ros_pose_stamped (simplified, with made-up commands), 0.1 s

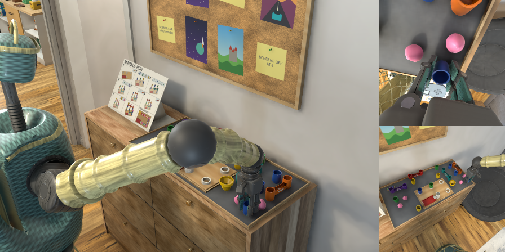R 643 -505 41, 0 -1 -100, -7 -100 1, 33. Base. Camera -244 -1204 1026, 57 66 -49, 75 -67 -3
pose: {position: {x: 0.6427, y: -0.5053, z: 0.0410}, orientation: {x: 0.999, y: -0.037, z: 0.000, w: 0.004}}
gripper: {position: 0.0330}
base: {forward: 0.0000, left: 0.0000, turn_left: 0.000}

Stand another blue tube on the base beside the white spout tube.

pose: {position: {x: 0.6429, y: -0.5025, z: 0.0537}, orientation: {x: 0.999, y: -0.037, z: 0.000, w: 0.003}}
gripper: {position: 0.0000}
